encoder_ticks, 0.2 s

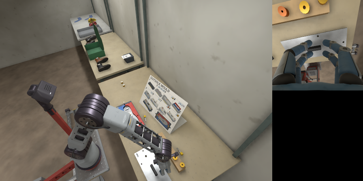R joints 35 26 114 1 40 63, 697 -283 109, 0 1 -100, -15 -99 -1, 27, tips 18 -22 147, 18 22 147, -18 22 147, -18 -22 147. Torso joints 378. Base. Camera 525 -517 1035, 24 68 -69, 90 -42 -11
2452,2342,3345,2061,2508,2759,27,18,-22,147,18,22,147,-18,22,147,-18,-22,147,378,0,0,2048

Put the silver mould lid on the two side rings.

2455,2329,3370,2062,2494,2476,28,18,-22,147,18,22,147,-18,23,147,-18,-22,147,378,0,0,2048
